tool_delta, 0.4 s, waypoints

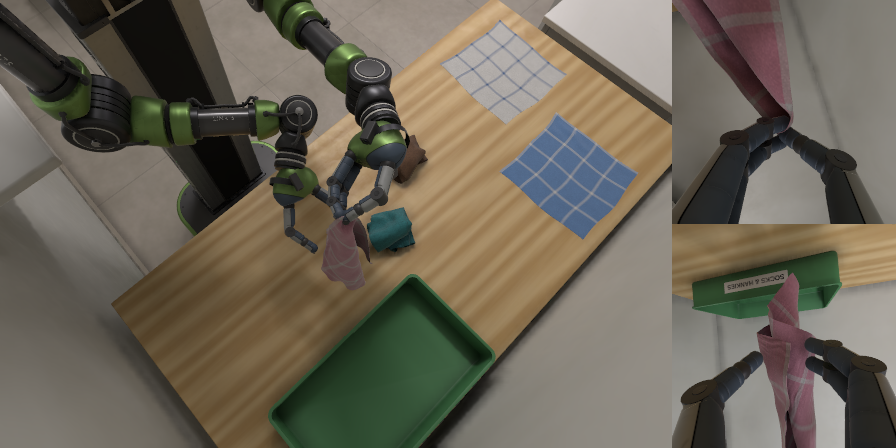R -16 758 240, 51 34 -79, 84 0 54, 46, tips 0 -32 146, 12 31 147, -12 31 146. L 18 550 208, -42 7 -90, 79 -47 -40, 0, tips 0 3 143, 12 -2 147, -12 -2 146. Base. Camera 1750, 1 94 33, 100 -1 0

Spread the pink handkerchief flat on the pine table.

R495480516500500500501t500500500i500500500m500500500 L500500500t500480488i500520489m500518489 B500500500
